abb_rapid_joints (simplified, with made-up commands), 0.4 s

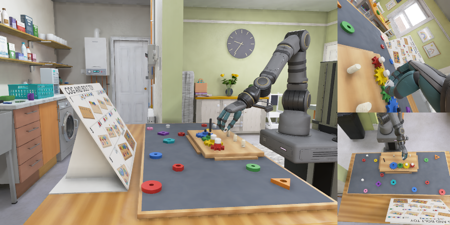R joints -42 3 -11 131 67 -17 -71, 463 188 90, 34 -12 -93, 87 42 27, 14, tips 13 24 104, 17 52 105, 3 51 105. Torso joints 533. Base. Camera 753 986 265, -10 -98 -14, -100 10 1
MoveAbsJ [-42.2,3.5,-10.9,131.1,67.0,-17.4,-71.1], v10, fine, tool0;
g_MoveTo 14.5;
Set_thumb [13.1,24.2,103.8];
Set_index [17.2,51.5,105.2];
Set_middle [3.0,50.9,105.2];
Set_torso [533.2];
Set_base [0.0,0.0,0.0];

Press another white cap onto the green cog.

MoveAbsJ [-50.2,12.1,-5.4,122.1,89.6,-36.4,-98.8], v100, fine, tool0;
g_MoveTo 0.3;
Set_thumb [13.9,33.4,101.4];
Set_index [16.9,44.5,103.0];
Set_middle [3.3,47.6,104.0];
